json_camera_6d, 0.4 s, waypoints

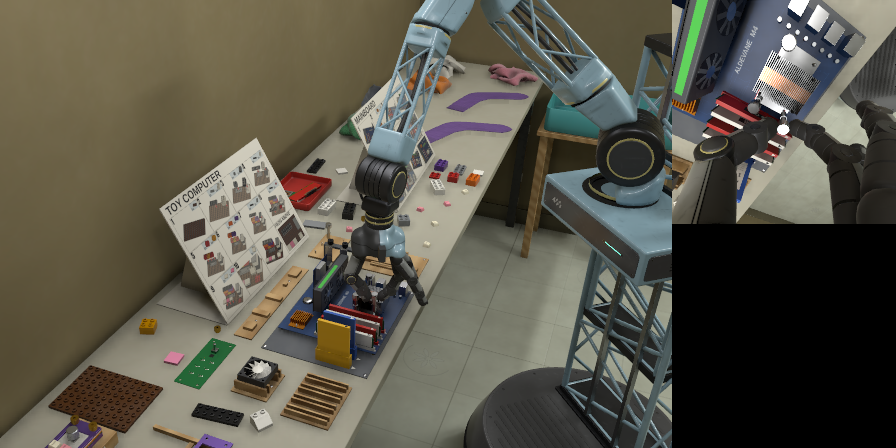R 86 150 1612, -2 86 50, 100 -3 9, 11, tips 0 -19 175, 30 95 176, 0 15 178, -30 101 174. Camera 1015, 1 -87 -50
{"arm": {"position": [0.086, 0.150, 1.612], "rotation": [-0.094, -0.502, 0.860, 0.995, -0.032, 0.090], "gripper": 0.011, "thumb": [0.000, -0.019, 0.175], "index": [0.030, 0.095, 0.176], "middle": [0.000, 0.015, 0.178], "ring": [-0.030, 0.101, 0.174]}}

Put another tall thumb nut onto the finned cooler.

{"arm": {"position": [0.086, 0.159, 1.617], "rotation": [-0.094, -0.505, 0.858, 0.995, -0.023, 0.095], "gripper": 0.000, "thumb": [0.000, -0.013, 0.173], "index": [0.030, 0.095, 0.176], "middle": [0.000, 0.005, 0.174], "ring": [-0.030, 0.100, 0.174]}}
